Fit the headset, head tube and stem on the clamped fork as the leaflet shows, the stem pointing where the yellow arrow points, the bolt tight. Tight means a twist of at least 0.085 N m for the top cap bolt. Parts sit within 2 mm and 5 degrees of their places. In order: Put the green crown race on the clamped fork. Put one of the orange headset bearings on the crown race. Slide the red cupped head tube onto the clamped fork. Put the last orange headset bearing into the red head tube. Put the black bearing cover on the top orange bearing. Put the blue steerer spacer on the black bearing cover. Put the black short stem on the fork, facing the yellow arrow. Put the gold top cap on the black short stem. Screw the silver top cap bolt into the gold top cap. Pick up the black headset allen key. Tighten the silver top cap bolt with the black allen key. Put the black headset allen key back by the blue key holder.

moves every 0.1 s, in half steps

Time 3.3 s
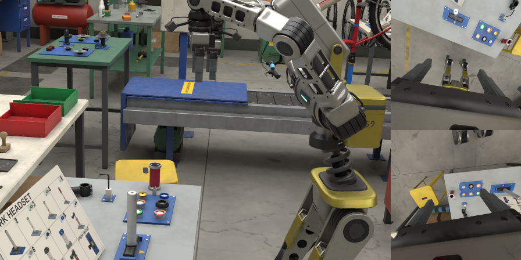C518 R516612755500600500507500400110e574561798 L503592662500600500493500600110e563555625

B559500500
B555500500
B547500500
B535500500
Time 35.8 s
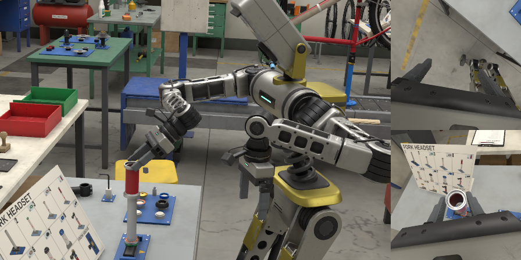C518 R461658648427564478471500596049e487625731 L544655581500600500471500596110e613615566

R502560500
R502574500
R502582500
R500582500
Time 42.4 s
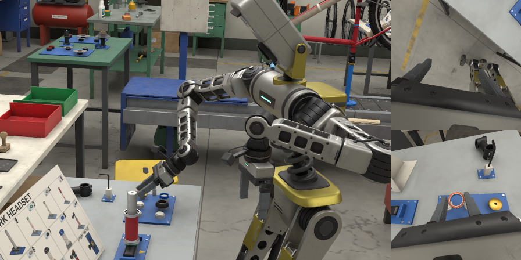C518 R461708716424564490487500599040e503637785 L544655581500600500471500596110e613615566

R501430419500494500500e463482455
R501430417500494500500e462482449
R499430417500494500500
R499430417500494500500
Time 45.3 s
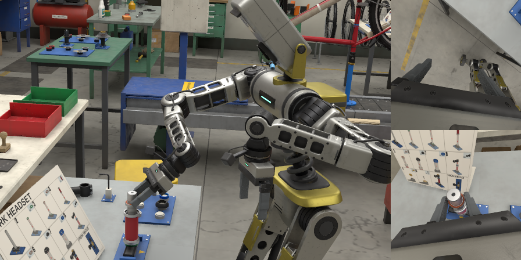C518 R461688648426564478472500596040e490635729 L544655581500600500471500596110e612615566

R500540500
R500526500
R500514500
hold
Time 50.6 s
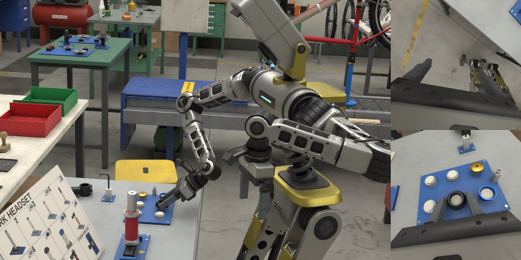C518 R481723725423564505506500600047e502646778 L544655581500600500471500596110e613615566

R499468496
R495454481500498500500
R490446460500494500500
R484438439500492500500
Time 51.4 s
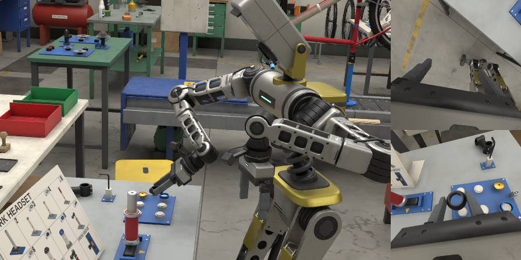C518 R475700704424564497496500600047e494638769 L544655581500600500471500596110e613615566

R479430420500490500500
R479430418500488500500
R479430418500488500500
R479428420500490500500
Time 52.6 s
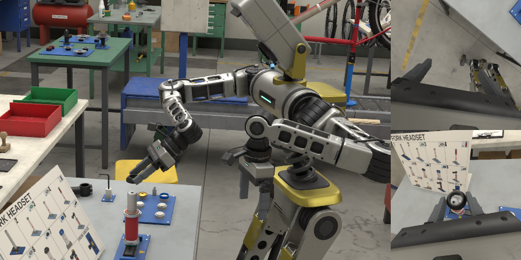C518 R462670650426564479473500596047e487625732 L544655581500600500471500596110e613615566

R497536483500498500500
R498526498
hold
R500502502
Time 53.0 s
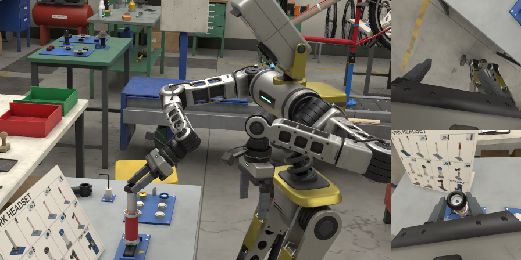C518 R461675648426564478472500596047e488627730 L544655581500600500471500596110e613615566

hold
R500502500
R500508500
R500514500
R502518500
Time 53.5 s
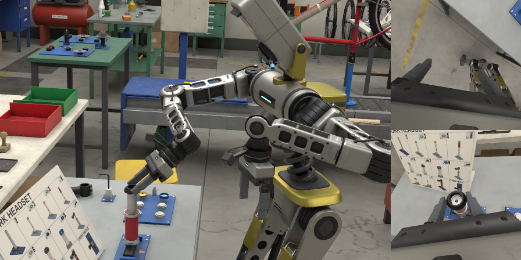C518 R461676648426564478472500596047e488628730 L544655581500600500471500596110e613615566

R502520500
R500532500
R500546500
R500550500
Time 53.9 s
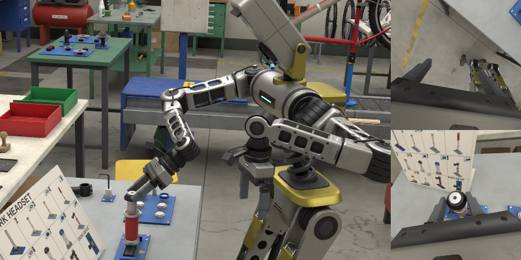C518 R461683648426564478472500596047e489632729 L544655581500600500471500596110e613615566

R502548500
R500538500
R500526500
R500512500
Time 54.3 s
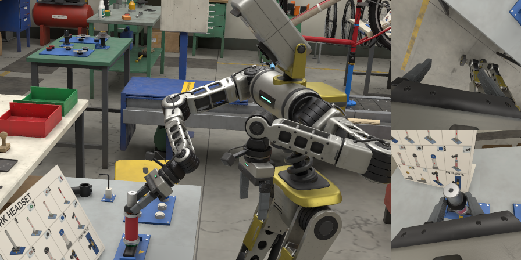C518 R461691648426564478472500596047e490636728 L544655581500600500471500596110e613615566

hold
hold
R500500500500500500516
hold
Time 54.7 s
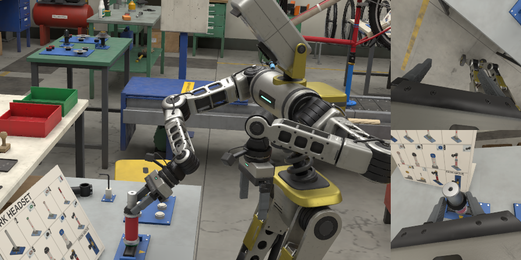C518 R461692648426564478472500596062e490636728 L544655581500600500471500596110e613615566

hold
hold
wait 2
R521492507e496490501
R544486517
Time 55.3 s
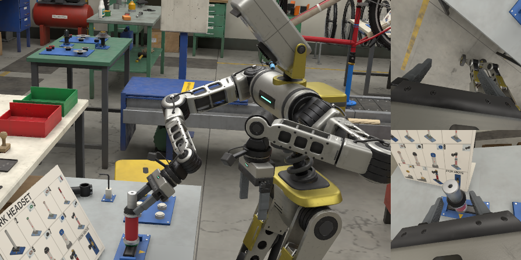C518 R464691649426564478472500596063e490636728 L544655581500600500471500596110e613615566

R559486534
R564494553500498500497
R559508574500496500500
R550520589500494500500
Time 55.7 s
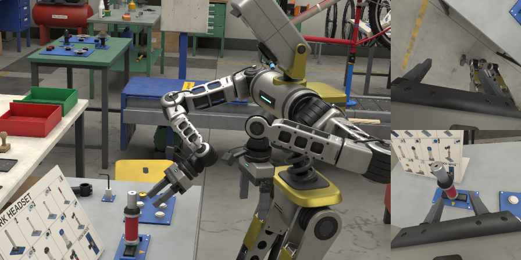C518 R477691662427564476470501595060e489636736 L544655581500600500471500596110e612615566

R545526596502494500500
R541526598502496500500
R535526599500496500500
R526526601500494498496
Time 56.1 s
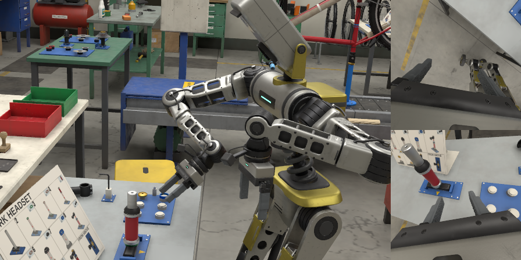C518 R485696683428564473466501594060e490638754 L544655581500600500471500596110e613615566

R516528602500494498500
R508528603500494500500
R500526603502494500500e546486615
R493524604502496500500e565486624
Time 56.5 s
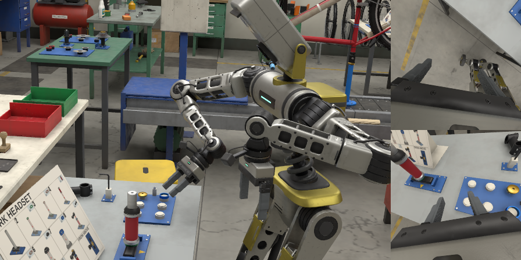C518 R486701705429564470462500592056e497635777 L544655581500600500471500596110e613615566

R489526606500496500500e583482625
R487526605500494500496e589472612
R487526605500494500500
R488524601500494500500
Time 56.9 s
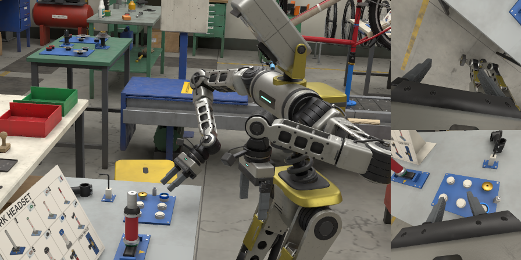C518 R484707727431564468458500591052e514629801 L544655581500600500471500596110e613615566

R491524594500494500500
R491522580
R494528552500498500500
R496530524
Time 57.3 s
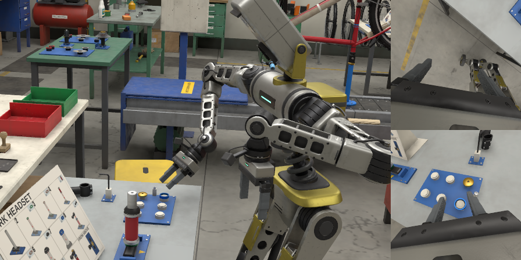C518 R482713741432564466455500589052e525624809 L544655581500600500471500596110e612615566

R499520508
R500508502
hold
hold
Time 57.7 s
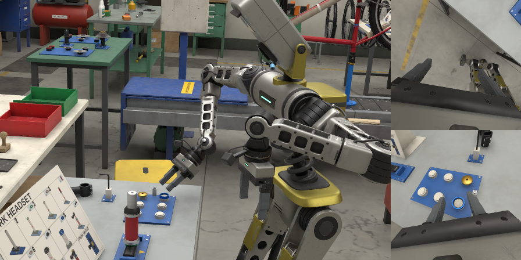C518 R482714742432564466455500589052e524625808 L544655581500600500471500596110e612615566

R498516500
R498534498
R498540500
R498536500
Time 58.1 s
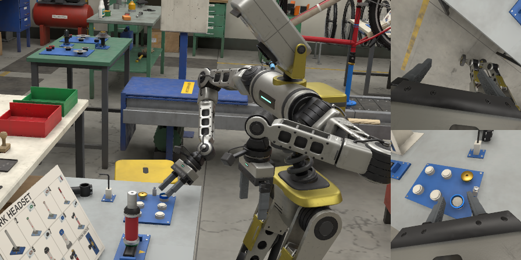C518 R482721742432564466455500590052e522628806 L544655581500600500471500596110e612615566

R500522500
hold
hold
R500500500500500500460
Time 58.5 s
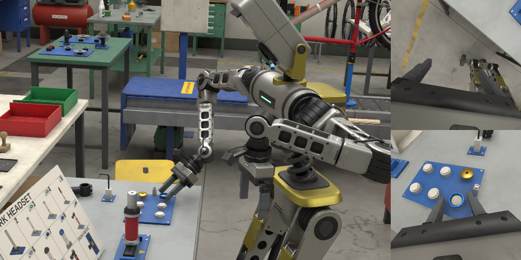C518 R482723742432564466455500590052e520630804 L544655581500600500471500596110e612615566

R500500500500500500460
R500500500500500500460
hold
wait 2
R500484500
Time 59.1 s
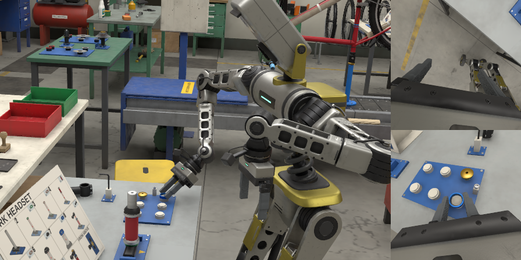C518 R482723742432564466455500590034e520630804 L544655581500600500471500596110e612615566

R499466496
R496454477
R490448452
R483444430
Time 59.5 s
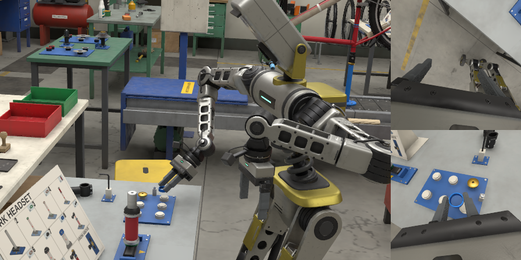C518 R480712735431564466456500590034e521627806 L544655581500600500471500596110e612615566

R479440416
R480438412
R480436410
R480436410
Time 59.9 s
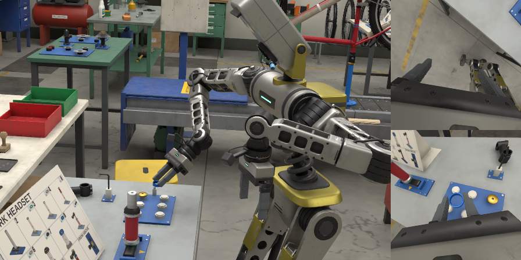C518 R476699716432564466455500590034e512628799 L544655581500600500471500596110e612615566

R480438412e435494437
R482438412
R480436412
R480436410
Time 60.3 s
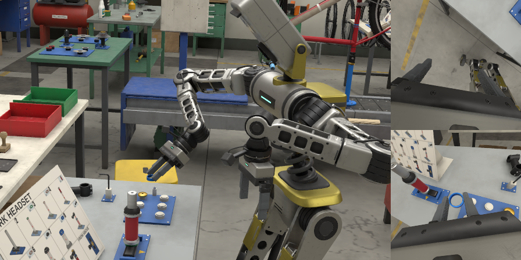C518 R472685697432564466455500590034e499626785 L544655581500600500471500596110e612615566

R480436412
R480438412
R480438410
R479446405
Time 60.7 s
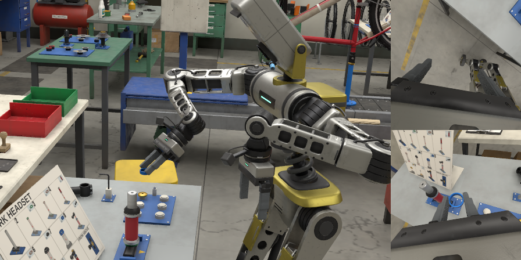C518 R468672678432564466455500590034e489622767 L544655581500600500471500596110e612615566

R477456401
R476474397
R478488397
R480506410
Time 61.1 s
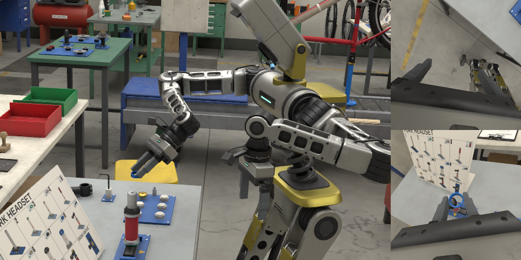C518 R463668656432564466456500590034e485620746 L544655581500600500471500596110e612615566

R485520429
R491532458
R495538481
R499526496
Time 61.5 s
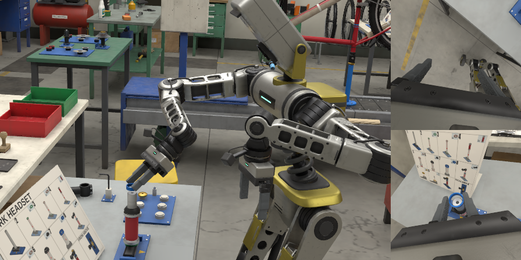C518 R461674648432564466456500590034e486624736 L544655581500600500471500596110e612615566

R500510500
hold
hold
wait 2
R500506500
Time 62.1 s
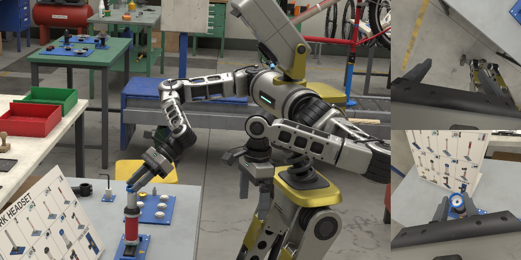C518 R461675648432564466455500590034e486625736 L544655581500600500471500596110e612615566

R500512500
R500516500
R500518500
R500526500
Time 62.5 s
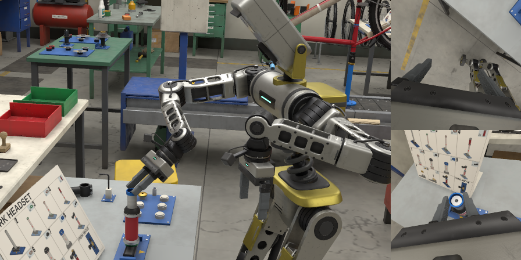C518 R461678648432564466456500590034e486626736 L544655581500600500471500596110e612615566

R500536502
R500536500
R500534500
R500532500
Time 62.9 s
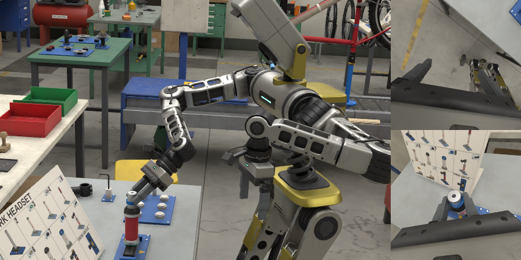C518 R461686648432564466455500590034e487630735 L544655581500600500471500596110e612615566

R500524500
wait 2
R500500500
hold
R500500500500502500517
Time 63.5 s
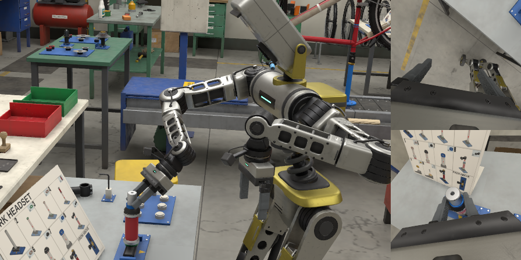C518 R461688648432564466455500590034e488632735 L544655581500600500471500596110e612615566

hold
R500500500500500500500
hold
hold
hold
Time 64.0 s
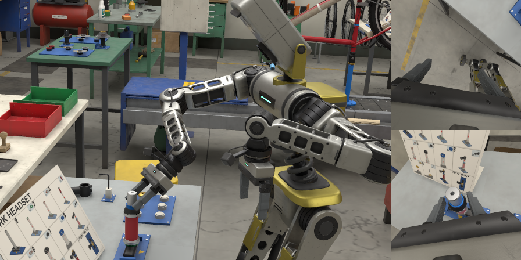C518 R461688648431564466456500590051e488632735 L544655581500600500471500596110e612615566

R515494508e497490504
R534488518
R552482529
R562482540
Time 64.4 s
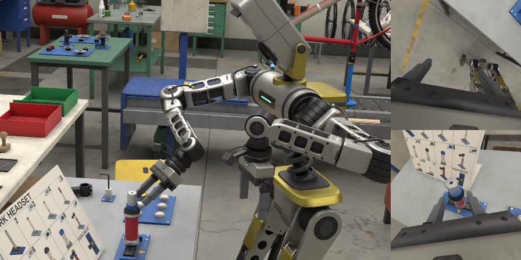C518 R470685652431564466456500590051e487631737 L544655581500600500471500596110e613615566

R566488553
R567496561
R561500562
R555502560
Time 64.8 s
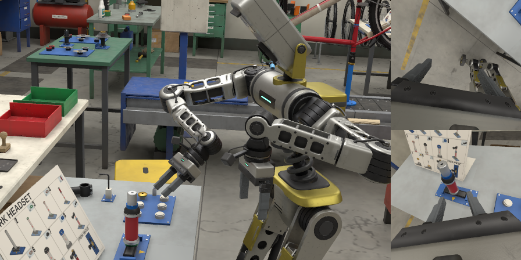C518 R483684665431564466456501590051e487632745 L544655581500600500471500596110e613615566

R543502547
R529502533
R514502514
R505502505
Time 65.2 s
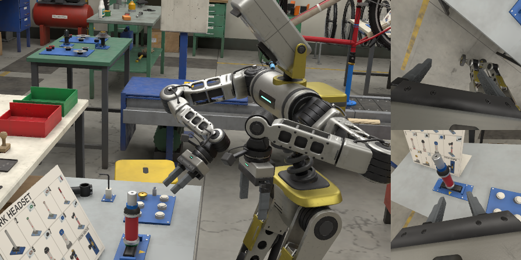C518 R488684671431564466456500590051e488633749 L544655581500600500471500596110e613615566

hold
R500500500
B499500498
B495500489
B488500475
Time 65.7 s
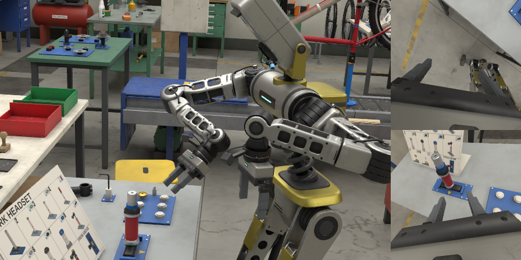C518 R489684672431564467457500590051e489633750 L543655582500600500472500596110e612615566

L500500502 B483500465
R502498502 B485500469
B493500484
R498502498 B508501497
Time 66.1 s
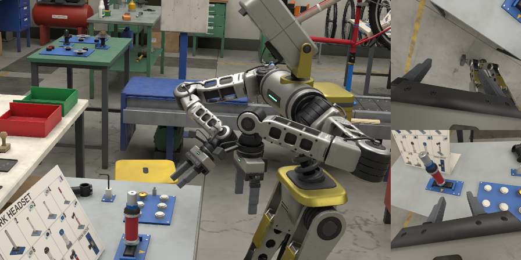C518 R493684682428564472464500593051e500633760 L540655588500600500480500598110e606615565

B526501502
B541500501
L496500500 B548499500
B546500500
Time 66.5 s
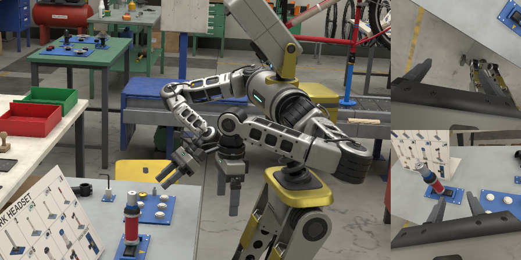C518 R478684679429564472464500593051e485633756 L525655584500600500479500598110e592615562

B535500500
B518500500
B503500505
B496500516
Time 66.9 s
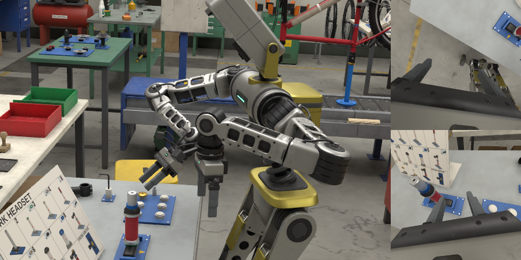C518 R469684676429564472464500593051e475633754 L516655582500600500479500598110e583615560

B494500531
R500500498 L500502498 B494500546
R500500498 B493500558
L502500498 B492499566
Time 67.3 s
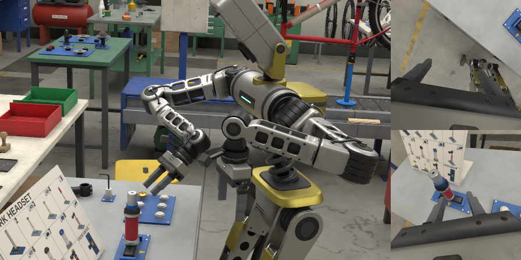C518 R474684664433564463452500588051e471633742 L533655577500600500467500594110e602615564

L502500498 B491499571
R500500500 B492499573
B492500571
B492500567
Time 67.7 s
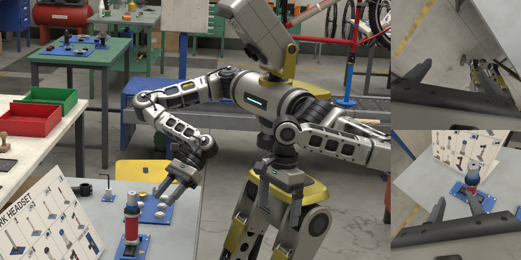C518 R486684645442564450435500576051e466633721 L562655572500600500448500585110e632616575

B493500559
B494499548
L497500501 B496499534
R499500502 B498500519
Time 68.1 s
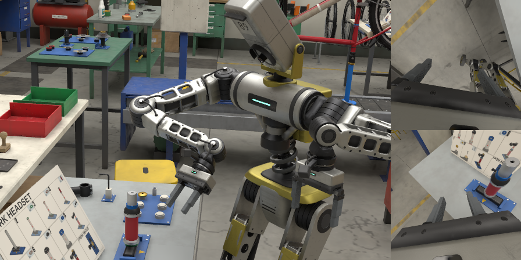C518 R496684634450564442424500565051e465633706 L582655573500600500436500577110e651616586

L497500501
R497500501
hold
hold
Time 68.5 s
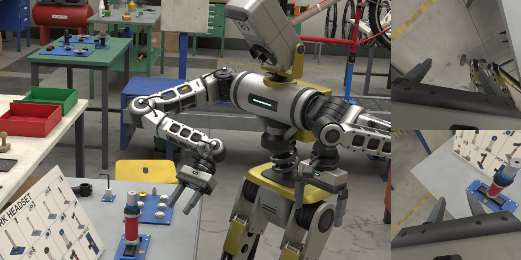C518 R496684634451564441424500565051e465633705 L583655574500600500435500576110e652615587

hold
R485504519495512490500
R470508540490526475500
R453512562484540461500
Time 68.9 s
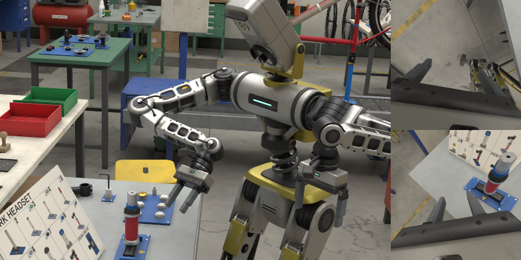C518 R493685638451567444430509571051e463634711 L583655573500600500435500576110e652615587

R441516576481552452503
R436518585477558447500
R435518586477560447500
R434516588479562448500
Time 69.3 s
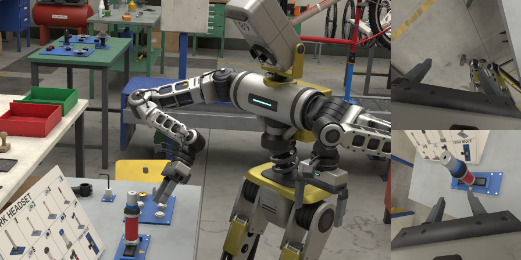C518 R480688655456576452473540587054e462634739 L583655574500600500435500576110e652615587

R434516588480564449500
R435518589483566453500
R435518589484568454500
R434516588486570455500
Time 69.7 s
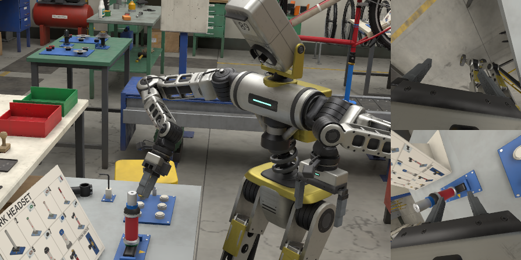C518 R466692674464584460533551579054e468627763 L583655574500600500435500576110e652615587

R434516588488570456503
R434516588488570459500
R435516589492572461500
R435516589495574463500
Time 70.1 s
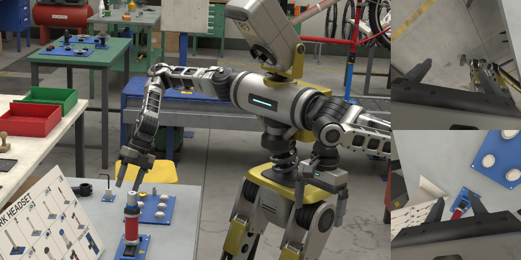C518 R452695693473591470581539544057e475619776 L583655574500600500435500576110e652615587

R436516588496576466500
R434516588497578467500
R435516589499578468503
R435516589500578471500
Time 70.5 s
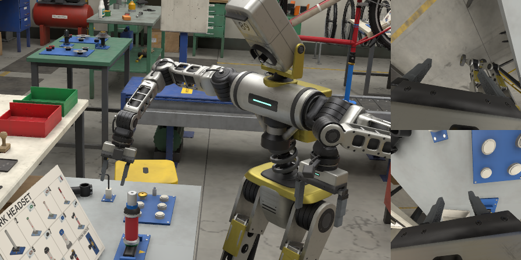C518 R438699712482596480598516490060e479616780 L583655573500600500435500576110e652615587

R435516589502578475500
R435514589505580477500
R436514588507580478500
R436514588507580481500
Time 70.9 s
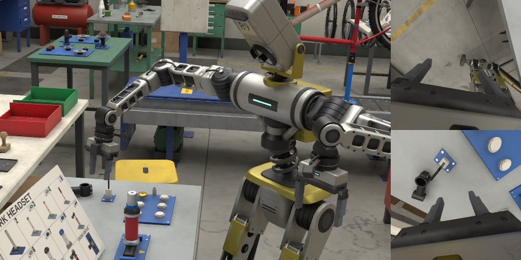C518 R424702731492599491577501436060e478617779 L583655573500600500435500576110e652615587

R436514588509580482500e473514471
R441514581511574483500
R447512568510564488500
R468522546507542493500
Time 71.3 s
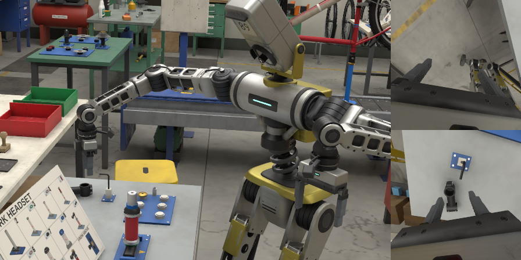C518 R411705747502600499532499405060e472621772 L583655573500600500435500576110e652615587

R485528524504520498500
R495522508503506499500
hold
hold
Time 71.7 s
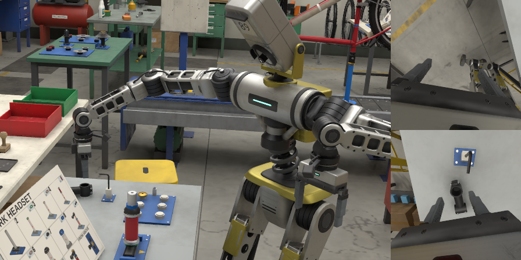C518 R409709750503600501523500403060e470624768 L583655573500600500435500576110e652615587

hold
R499518502500500500500
R498538499500502500500
R499550497
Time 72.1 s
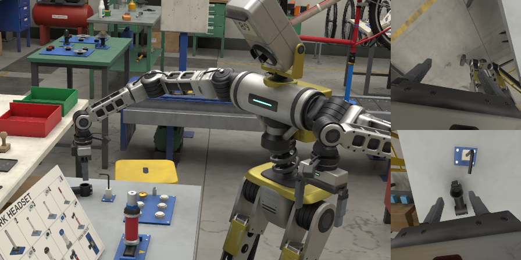C518 R409713751503600501523500403060e469626766 L583655573500600500435500576110e652615587

R498548499
R500546500
R500544500
R498540499
